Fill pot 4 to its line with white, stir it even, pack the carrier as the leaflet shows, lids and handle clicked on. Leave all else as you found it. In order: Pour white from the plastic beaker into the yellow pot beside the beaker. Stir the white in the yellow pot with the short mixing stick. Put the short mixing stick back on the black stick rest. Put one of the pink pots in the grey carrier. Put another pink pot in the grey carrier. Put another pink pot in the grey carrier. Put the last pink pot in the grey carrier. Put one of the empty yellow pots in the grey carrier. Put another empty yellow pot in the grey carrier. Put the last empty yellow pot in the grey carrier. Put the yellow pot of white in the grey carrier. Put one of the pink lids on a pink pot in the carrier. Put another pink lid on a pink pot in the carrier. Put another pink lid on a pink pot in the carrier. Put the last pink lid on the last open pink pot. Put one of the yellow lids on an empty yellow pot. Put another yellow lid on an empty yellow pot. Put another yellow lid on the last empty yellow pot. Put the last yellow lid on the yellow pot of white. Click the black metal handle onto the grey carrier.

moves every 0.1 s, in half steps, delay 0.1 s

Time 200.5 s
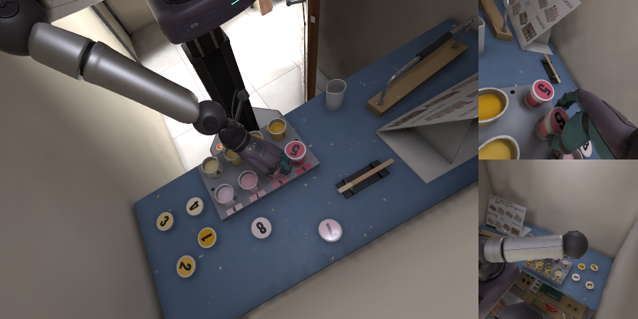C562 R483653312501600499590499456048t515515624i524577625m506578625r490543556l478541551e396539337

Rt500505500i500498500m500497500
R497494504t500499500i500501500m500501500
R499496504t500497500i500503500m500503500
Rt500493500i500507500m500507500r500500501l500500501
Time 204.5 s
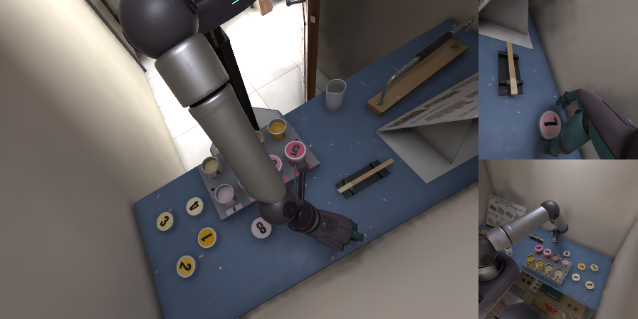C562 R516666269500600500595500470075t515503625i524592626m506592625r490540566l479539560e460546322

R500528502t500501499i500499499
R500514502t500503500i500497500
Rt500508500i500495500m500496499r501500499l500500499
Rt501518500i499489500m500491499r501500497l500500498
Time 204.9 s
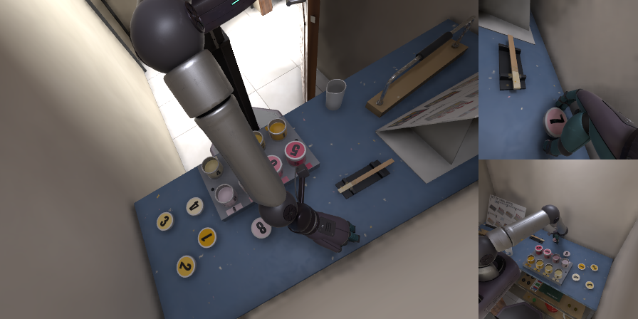C562 R516671269500600500595500469071t515504624i524590625m506589625r489540566l478540560e460551322

Rt500504500i500498500m500498500r501500500l501499500
Rt500494500i500504500m500504501r500500501
Rt499490500
Rt500502500i500497500m500496500
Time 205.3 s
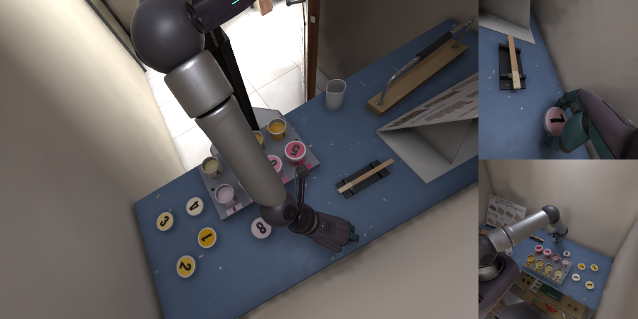C562 R516671269500600500595500469060t515511625i523586625m506586625r491540566l479539559e460551322

Rt500503500m500495500
Ri500495500m500495500
Rt500503500i500495500m500495500
Ri500495500m500495500
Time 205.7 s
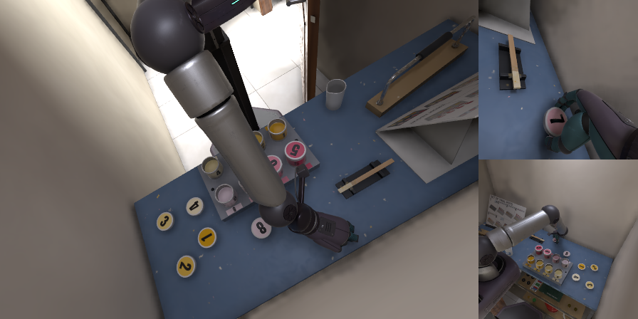C562 R516671269500600500595500469058t515510625i523583625m506583625r490540566l479539559e460551322

Rt500503500i500495500m500495500
Rt500502500i500499500m500499500
Rt501515498i500494499m500494498r500500498l500501499
Rt501527495i499489498m500488497r500500497l500500497
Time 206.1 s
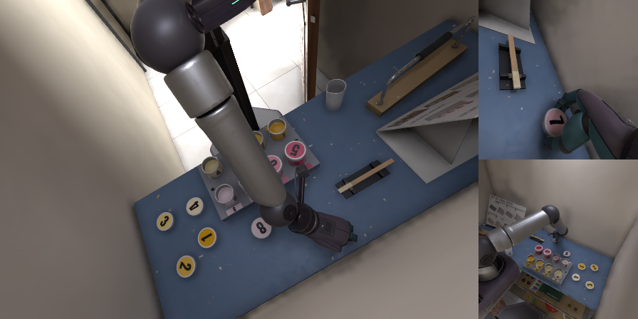C562 R516671269500600500595500469054t515511625i524579626m506579626r490540566l479539559e460551322

Rt502532493i499485498m500485496
Rr500500497l501500497
Rt502532492i498482497m500482495r500500497
Rr500500497l501501498
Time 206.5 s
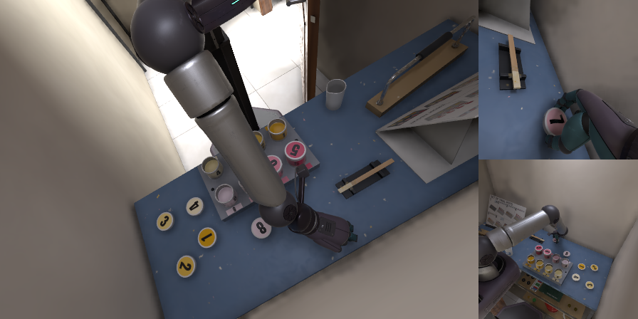C562 R516671269500600500595500469050t515514624i524579625m506579625r490540563l479539556e460551322

Rr500500497l500500498
hold
R500490502r500501497l500500498
R497470504
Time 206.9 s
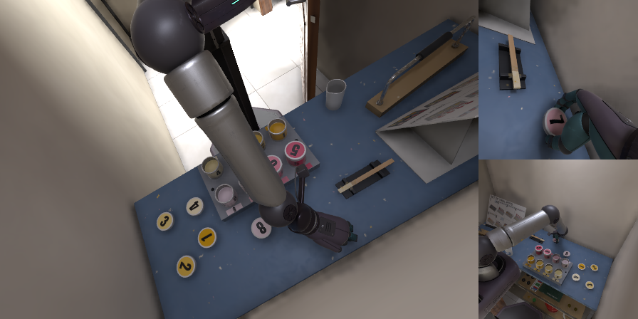C562 R516671269500600500595500469050t515514624i524579625m506579625r491540559l479539554e460551322

R490444508
R472424519498504500500r499501499l500501499
R449420535500508500500
R424432551500512500500
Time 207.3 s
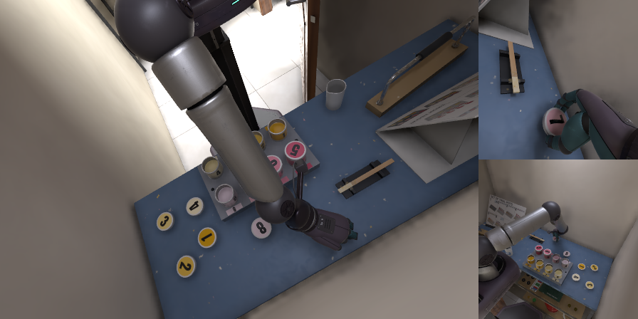C562 R515664271500600500595500469050t515514624i524578625m506578625r490541557l479540552e457543322

R409450563500512500500r500501499l500501499e394430511
R400462567500514500500e379448517
R400468569500514500500e372460523
R400468569502514500500
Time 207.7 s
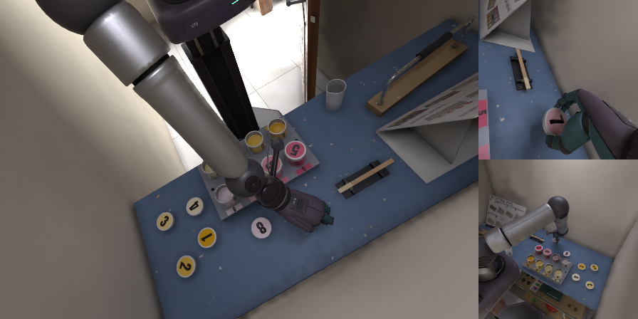C562 R500654280500600499592499462050t515514624i524578625m506578625r490542556l478541551e439530324

R400468571502514498500
R400468571502514500500
R400470569500514500500
R402470568500514500500
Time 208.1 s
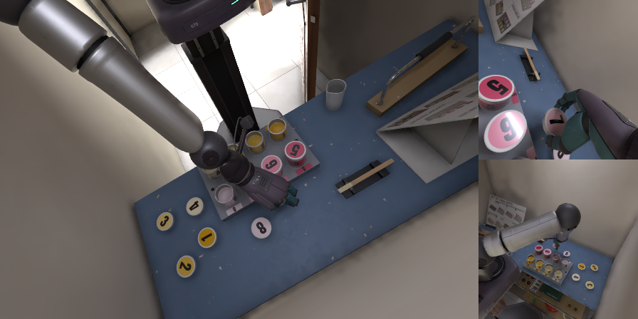C562 R483649292500600500589499454050t515514624i524578625m506578625r490542556l478541551e414525331

R414482561500514500500
R436506547
R462524530502506500500
R483522513
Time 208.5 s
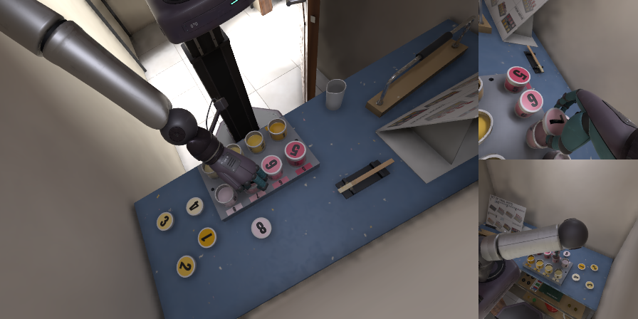C562 R468646302500600499585499447050t515514624i524578625m506578625r490542556l478541551e394526342

hold
hold
hold
hold
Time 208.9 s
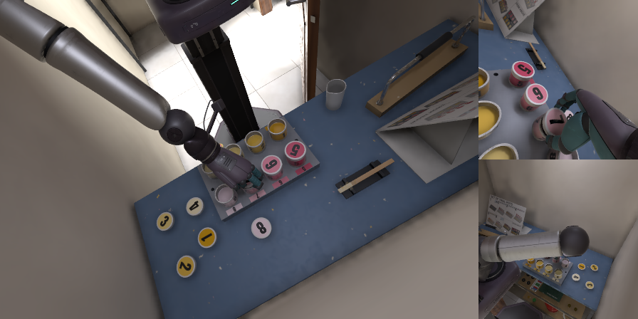C562 R466649303500600500584500446050t515514624i524578625m506578625r490542556l478541551e392529343

hold
hold
R501498504
hold
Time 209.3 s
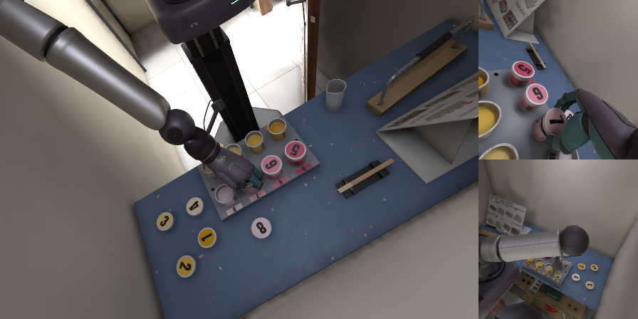C562 R466649303500600500584500446050t515514624i524578625m506578625r490542556l478541551e392529343

hold
hold
Rt503532492r500501500
R500504502
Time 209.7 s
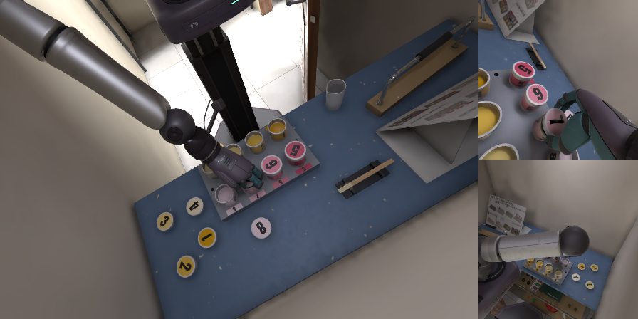C562 R466649303500600500584500446050t515514624i524578625m506578625r490542556l478541551e392529343

R498508502
R498512502
R500512502
R500512502
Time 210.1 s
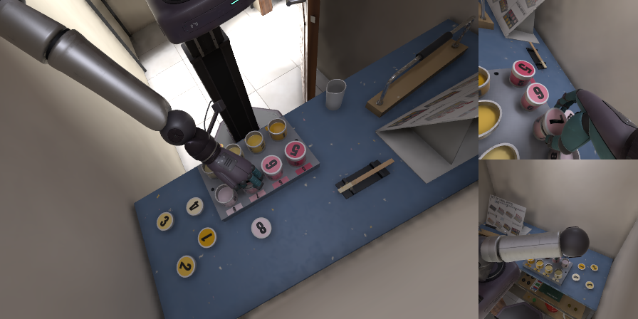C562 R465650303500600500584500446050t516514624i524578625m506578625r490543556l478541551e391530343

R500512502
R500510502
hold
hold
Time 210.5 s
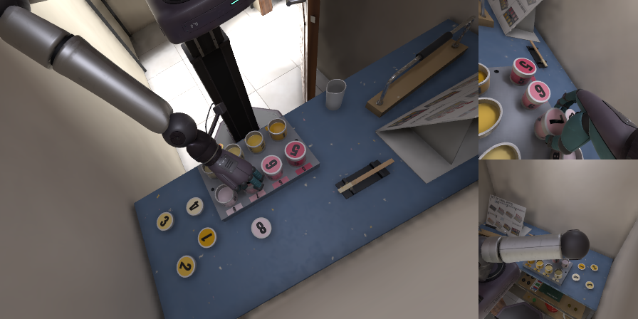C562 R465652303500600500584500446050t516514624i524578625m506578625r490543556l478541551e391533342

R500498502
hold
hold
hold
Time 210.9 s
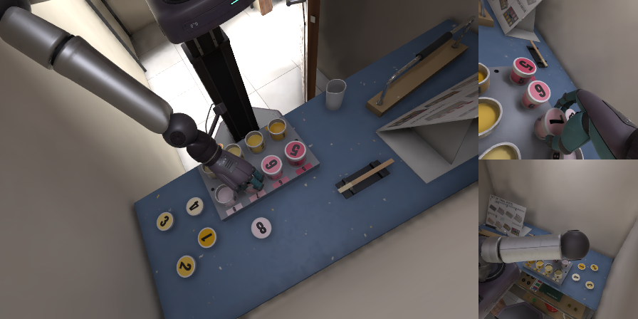C562 R465652303500600500584500446050t516513624i524578625m506578625r490543556l478541551e391533342

hold
hold
R502500502
R502506502
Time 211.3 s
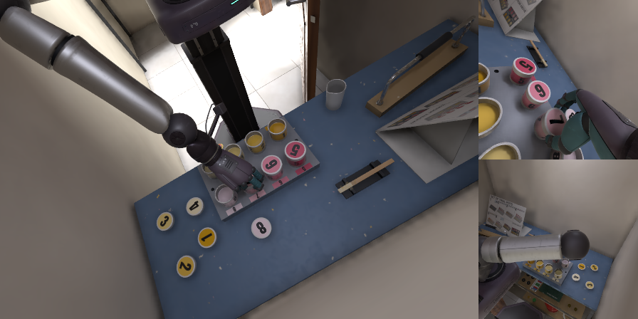C562 R465652303500600500584500446050t516513624i524578625m506578625r490543556l478541551e391533342

R502510502
R500514502
R500518502
R500522502m500484496
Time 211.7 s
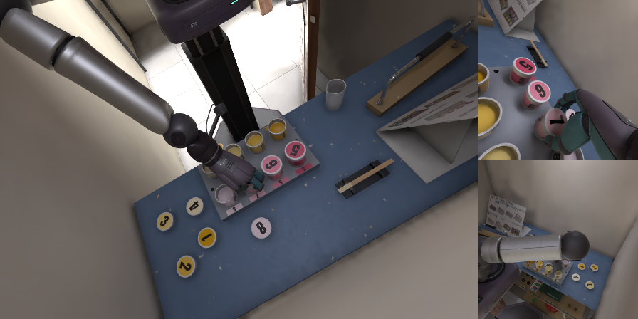C562 R466653303500600500584500446050t516513624i524578625m506578625r490543556l478541551e391533342

R499526504
R499530504
R500500500
R500498502
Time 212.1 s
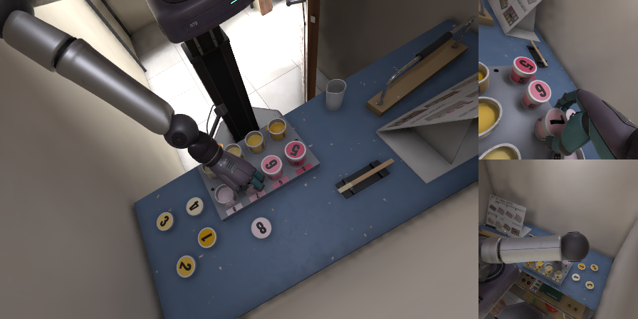C562 R466653303501600499584499446050t516512624i524577625m506577624r490543556l478541551e391534342

R500500502
hold
hold
hold
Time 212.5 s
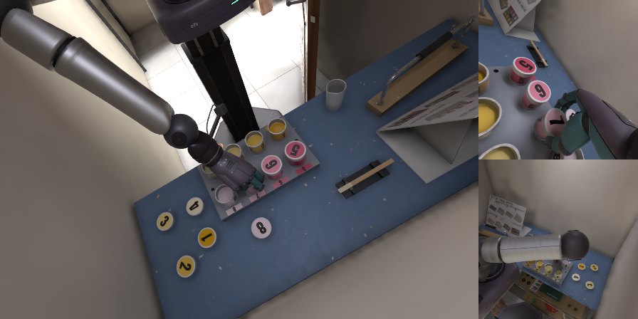C562 R466653303500600500584500446050t516512624i524577625m506577625r490543556l478541551e391533342

R499500504t501524496i499489498m500489497
Rt500507500i500497500m500497500
Rt500499500i500501500m500501500
Rt500497500i500503500m500503500
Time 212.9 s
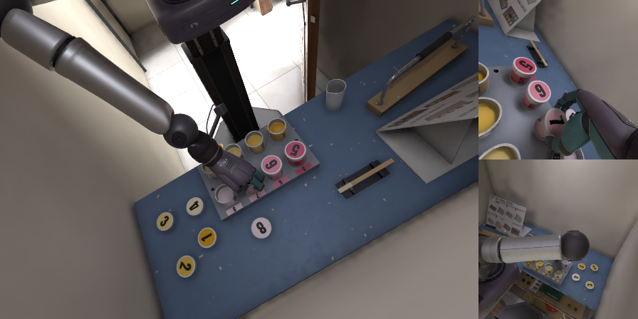C562 R466653303500600500584500446051t516511624i524578625m506577625r490543556l478541551e391533342

Rt500495500i500505500m500505500
Rt500486500i499517500m500517500r500500503l501498502
R500498502t500489500i499514500r500497506l500498505
Rt499494500m500509500r500499504l500499504
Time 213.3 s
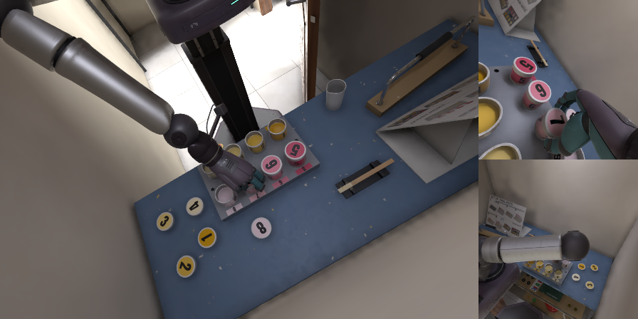C562 R466653303500600500584500446066t516504624i524586626m506585625r490543557l478541551e391533342

Rt499500500i500501500r500497504l500500503
R500488500t500497500i500504500m500503500r500498503
R500468498500502500500t500497500r500499503l500500502
R504458478500506500500m500503500r500500502
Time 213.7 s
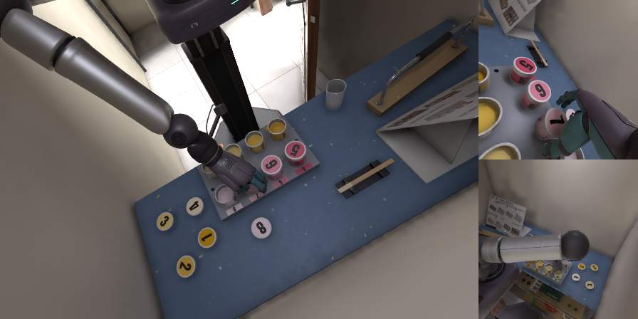C562 R465652303500600500584500446083t515498624i523595625m506595625r490540563l478540556e391533342

R510462447500516500500r500500502l500500502
R515476415500524500500r500500502
R519490398500528500500r500501501l501500502
R517508395500528502500
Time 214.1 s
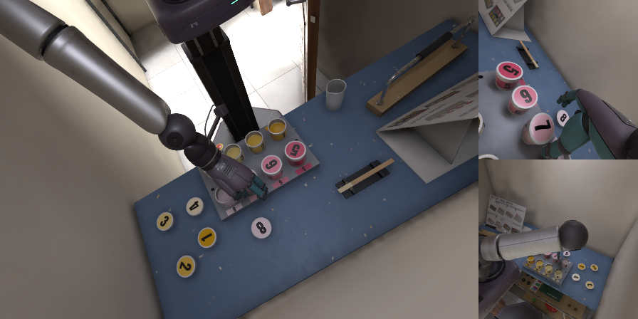C562 R467647296500600500580500440088t515495624i523598625m506598625r490539565l478539558e397526340

R516526401498526502500
R515544417498522500500
R511562439498518500500
R507572463
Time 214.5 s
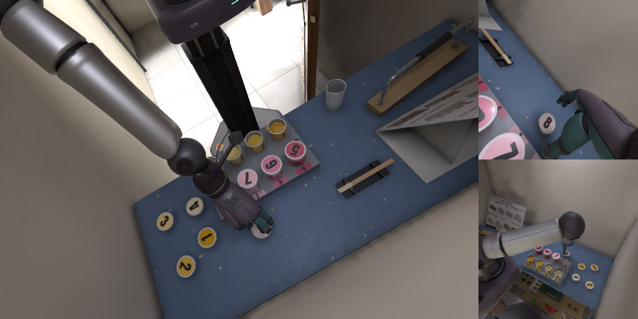C562 R470650278500600500569500428088t515495624i523598625m506598625r490540566l479540559e408529332

R501570484
R499554494
R500530500500502500500
hold
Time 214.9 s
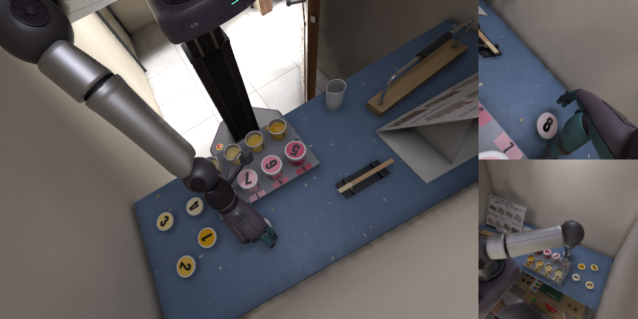C562 R470662273500600500566500425088t515495624i523598625m506598625r490540566l479540559e409541329

hold
hold
hold
R500514502498500500500t500505500i500495500m500495500e485530503
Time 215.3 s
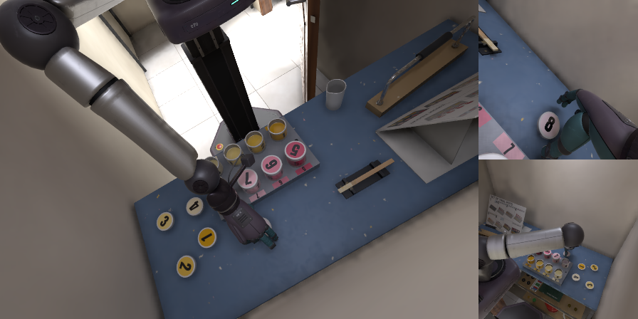C562 R471663273500600501565500424088t515495624i523598625m506598625r490540566l479540559e409543329

R500530502
R499542504t500505500i500495500m500495500
R499542504t500505500i500495500m500495500
R500530502t500502500i500499500m500499500
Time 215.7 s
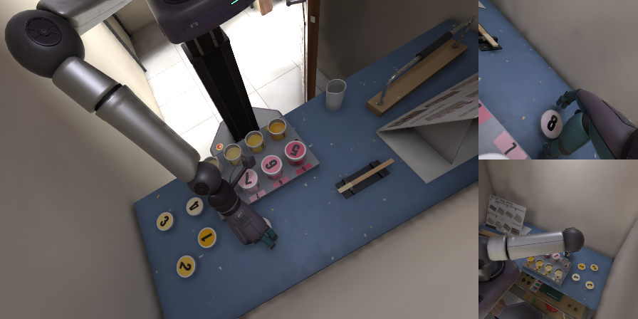C562 R471668273500600500566500424078t515500624i523593625m506593625r490540566l479540559e407549329

Rt500509501i500496501m500496500r500500499l500500499
Rt500503500i500498500r499500500l500499500
Rt500511500i500494500m500494500r500500499l500500499
Rt501521498i500489500m500489499r500500497l500500498
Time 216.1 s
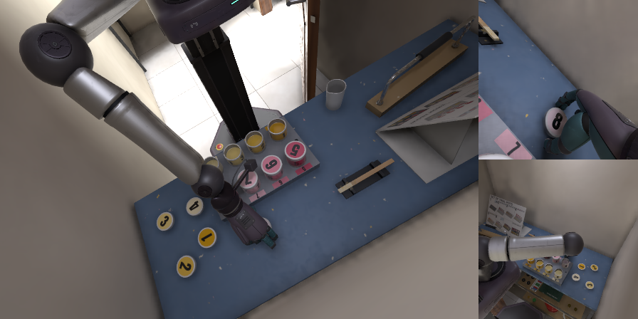C562 R471671273500600500565500424067t515507625i523589626m506589625r490540565l479539559e406553329

Rt500497500i500501500m500501500r500500501l500500501
Rt500497500i500501500m500499500
Rt500509499i500495500m500494500r500500501l500500501
R502498502t501525496i500487499m500487498r500500497l501500497
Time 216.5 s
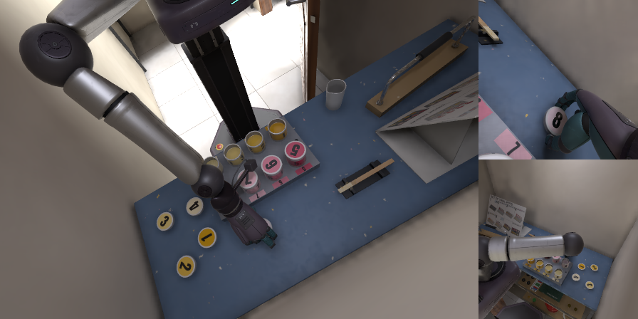C562 R470671273500600500565500424060t515511625i523586626m506585625r490540566l478539559e406553330

Rt502532492i499484498m500485497l501500497
Rm500485496r500500497
Rt502531492i498483498m499482496r500500497l501501498
Rl501501498
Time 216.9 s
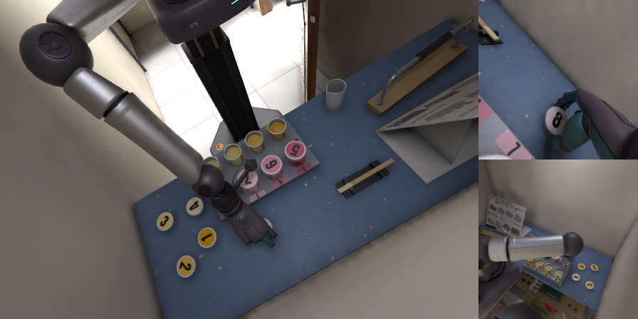C562 R471671273500600500565500424050t515517624i524582626m506582625r490540563l479539557e406553329

Rr500500497l500500498
Rr500500497l500500498
hold
Rm501484496r500501498l500501498
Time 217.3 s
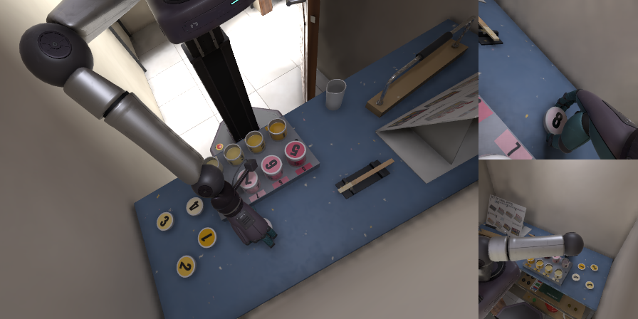C562 R471671273500600500565500424050t515517625i523581626m505581625r490540559l479540554e406553329

hold
hold
R500476502r499501499l500501499
R500452502
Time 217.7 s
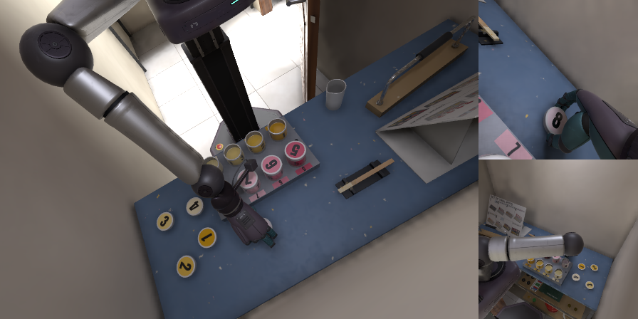C562 R471671273500600500565500424050t515517625i524581626m506581625r490541558l479541552e406553329

R495420507500498502500
R487402516r500501499
R470398533500494500500
R452408550500492500500
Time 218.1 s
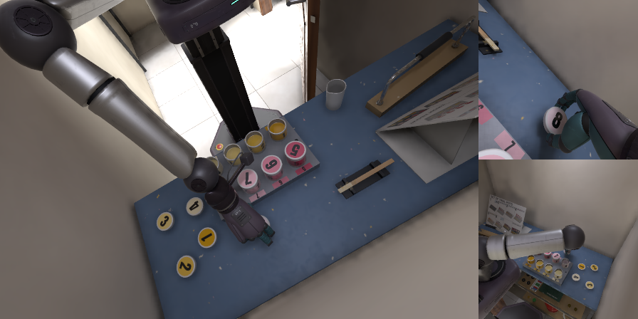C562 R470660273499600499566500425050t515517625i524581626m506581625r490542557l478542551e407541330

R433430567500488500500
R425450576500488500500
R420468581502486500500
R422482579502486500500
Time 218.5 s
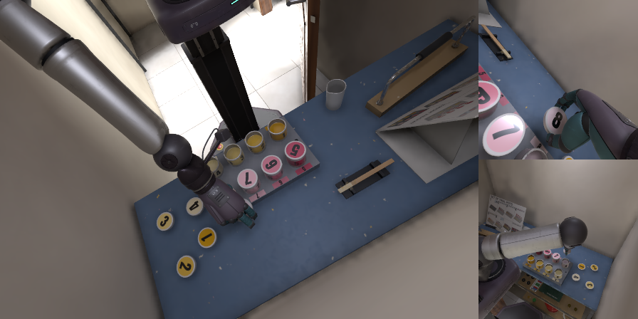C562 R460647283499600499570500429050t515517625i524581626m506581625r490542556l478542551e398526339

R440504562
R462524542500494500500
R482526519
hold
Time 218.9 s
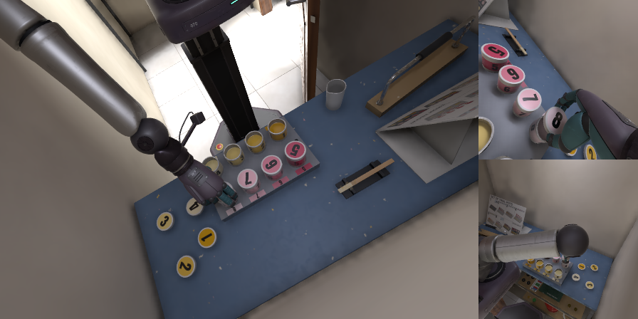C562 R449647294499600499574500433050t515517625i524581626m506581625r490542556l478542551e388524347

hold
R502500502502500500500t503532491r500501499
hold
hold
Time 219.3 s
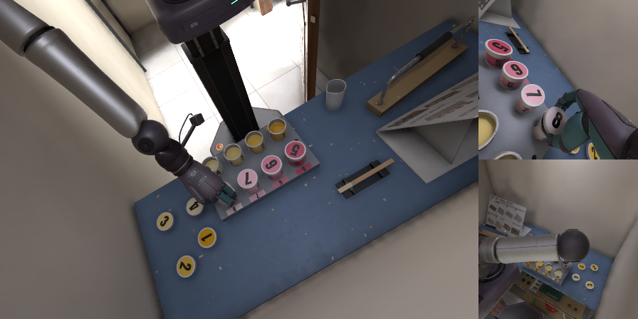C562 R448649295499600499575500434050t515517625i524581626m506581625r490542556l478542551e387526348

hold
R499500504
R497504506498500498500
R497510506
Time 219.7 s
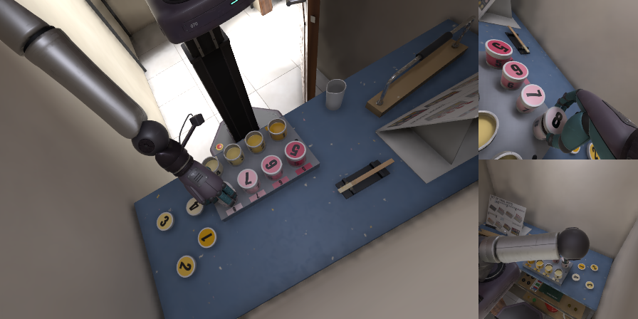C562 R448649295499600500575501434050t516517625i524582626m506581625r490543556l478542551e388526347

R497512504
R499514504
R502512502
R502510502
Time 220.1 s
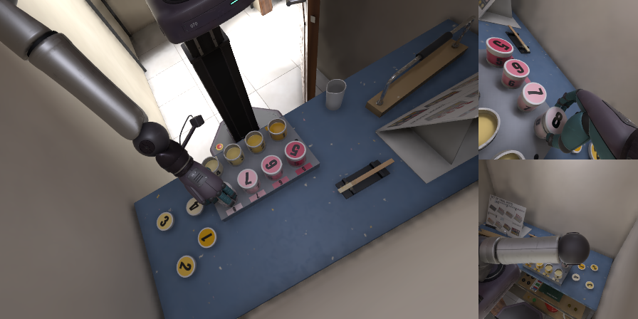C562 R447651295500600500575499434050t516517624i524582626m506581625r490543556l478542551e386529348

hold
hold
hold
R500502502
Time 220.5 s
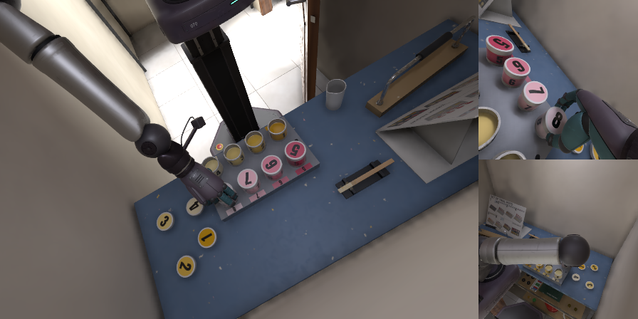C562 R448652295500600500575499434050t516517624i524582626m506581625r490543556l478542551e385531348

R500508502
R500512502
R500516502
R500520502
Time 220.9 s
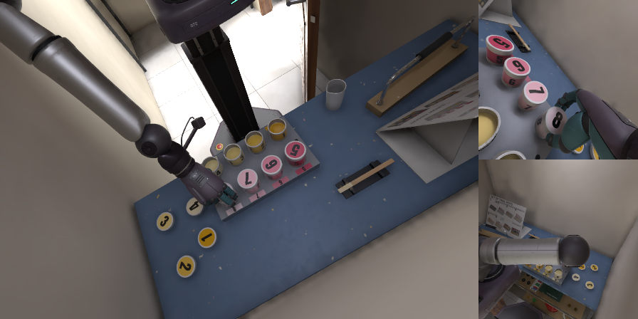C562 R448652295501600499575499434050t516516624i524582626m506581625r490543556l478542551e385531348

R499524504
R499528504
R499530504
R500500500
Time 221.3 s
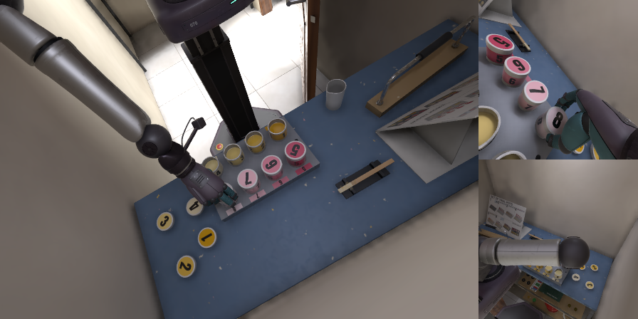C562 R448653295501600499575499434050t516516624i524581626m506581625r490543556l478542551e385532348

hold
R502490500
hold
hold
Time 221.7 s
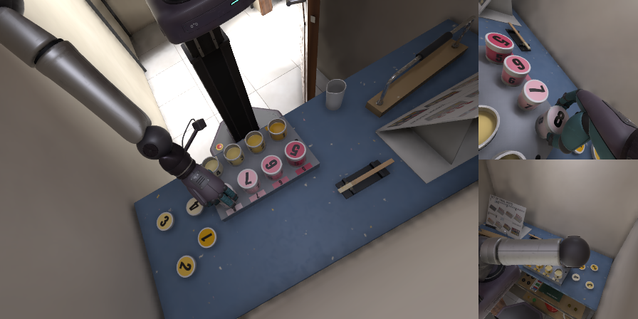C562 R448654295500600500575499434048t516518624i524581626m506581625r490543556l478542551e385532347

hold
R499494504t501523495i499488498m500488497
Rt500508499i500496500m500496500
R499494504t500499500i500501500m500501500
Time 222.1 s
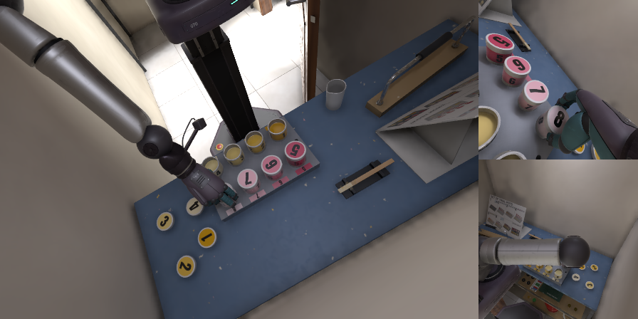C562 R448653295500600500575499434048t515518624i524581626m506581625r490543556l478542551e385532347

Rt500497500i500503500m500503500
Rt500496500i499505500m500505500
Rt500483500i499515500m500515500r500498504l500499501
Rm500515500r500499504l501498505
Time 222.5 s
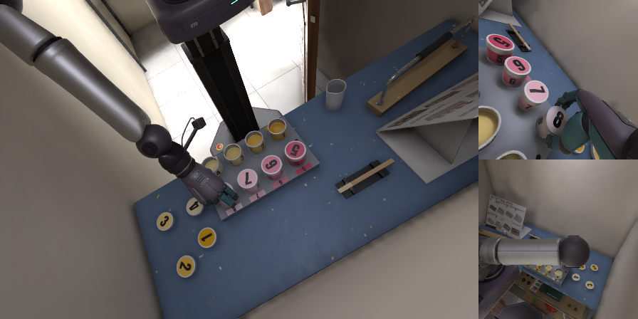C562 R447653295500600500575499434056t515514624i524584626m506585625r490543556l478542551e385531348

Rt500491500i500504500m500505500r500498507l500499504
Rm500497500l500499503
R494502491500504500500t500496500i500502500m500501500r500500503l500500502
R483510472500508500500t500495500r500500502
